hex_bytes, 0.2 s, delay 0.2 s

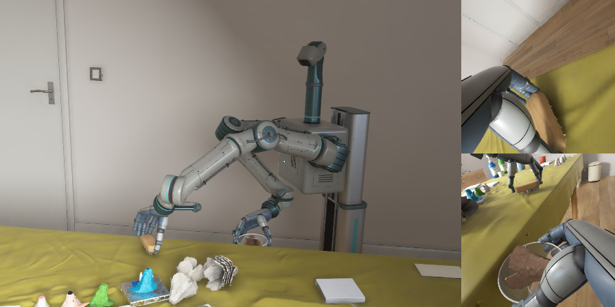R 84 634 1466, -4 62 -78, -100 0 5, 92, tips 15 -9 122, 21 101 120, 4 95 123, -12 94 119, -28 94 102. L -225 588 1356, -25 96 -9, 44 4 -90, 91, tips 15 12 121, 21 -93 122, 4 -94 123, -12 -89 119, -28 -89 104. Camera 620, 1 23 97, 100 -3 0

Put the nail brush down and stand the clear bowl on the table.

85E7F87A98008008002B48008008008008008008008008008008008008008008007FC7FF7F480080080008B8088487F87FD7AA7F78027BE7FF800800800800800800
